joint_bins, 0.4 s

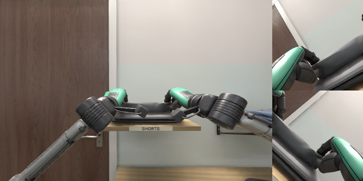R joints 97 51 -57 113 29 -51 49, 631 -121 1246, 83 15 -53, 49 25 84, 0, tips 19 45 121, 18 62 126, 4 59 125, -13 54 122, -28 56 110. L joints 83 26 -41 112 5 -75 47, 628 70 1246, 85 -6 -52, -52 3 -85, 3, tips 16 -43 122, 22 -62 126, 5 -60 125, -13 -56 122, -28 -57 109. Torso joints 188. Base. Head 2 -12. Camera 182 3 1308, 100 3 1, 3 -100 -1

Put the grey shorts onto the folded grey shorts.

125 130 128 132 125 127 131 0 128 128 128 128 128 128 128 128 128 128 128 128 128 128 128 124 130 128 133 126 127 130 0 128 128 128 128 128 128 128 128 128 128 128 128 128 128 128 128 128 128 128 128 128
